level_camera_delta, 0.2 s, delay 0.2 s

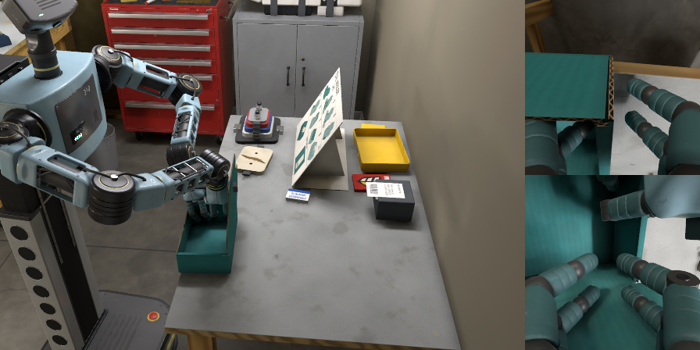R -125 924 1156, 3 92 39, 0 -39 92, 16, tips 18 -21 131, 19 12 129, -19 16 130, -19 -21 131. L -191 1001 1214, 23 97 0, 1 0 100, 25, tips 18 21 131, 19 -20 131, -19 -21 131, -19 21 130. Base. Camera 1826, 0 58 82, 100 1 0

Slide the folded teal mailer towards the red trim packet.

R446491374462504485509t500500500i500508502m500504501r500500500 L500501499500500500502t500500500i500499500m500499500r500501500 B500500500
